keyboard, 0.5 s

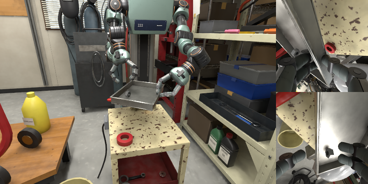R -60 213 689, 18 89 -43, 94 -29 -20, 55, tips 0 -37 135, 12 35 135, -12 35 135. L 104 253 631, -73 64 -23, 66 58 -48, 0, tips 0 7 144, 12 -8 146, -12 -10 146. Camera 412, 0 37 93, 100 -1 0

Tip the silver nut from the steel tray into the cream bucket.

R> d1 f44 s9 q1 j1 x15 thumb 0 2 -1 index 0 -5 0 middle 0 -5 0
